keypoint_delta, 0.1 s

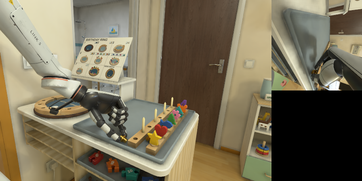R -48 297 524, 62 66 -42, 48 11 87, 9, tips 22 45 177, 22 88 178, 9 62 106, -14 57 94, -31 56 85. Base. Camera 326, 1 24 97, 100 -4 0

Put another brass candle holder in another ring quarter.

R500498501497500494502501502t503497501i501501500m500500500l500500500 B500500500
